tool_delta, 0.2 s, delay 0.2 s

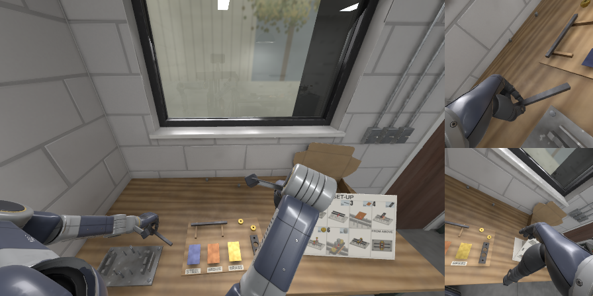R 176 404 307, 0 100 0, 31 0 95, 96, tips 15 -12 123, 21 106 124, 4 106 125, -13 107 122, -28 104 102. L -337 728 425, 0 100 0, -35 0 -94, 0, tips 13 -35 124, 16 -56 126, 7 -44 64, -10 -41 57, -21 -41 52. Base. Camera 803, 0 51 86, 100 0 0

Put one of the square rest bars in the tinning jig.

R500500500 L500500459500500500500t506469486i506530484m500499498r499498498l500499499 B500500500
